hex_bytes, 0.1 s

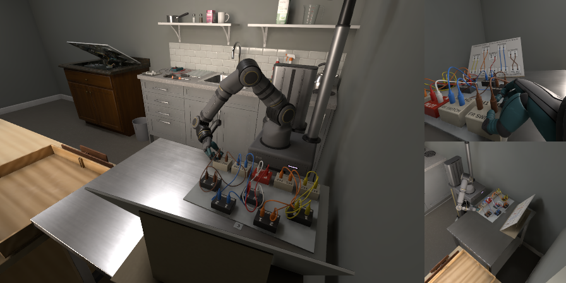R 40 479 714, 68 55 -48, -45 -19 -87, 12, tips 15 23 90, 15 57 92, 5 37 62. Base. Camera 621, 1 49 87, 100 -1 0

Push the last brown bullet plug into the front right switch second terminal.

88E820730800800800DA2800800800800800800800800800800800800
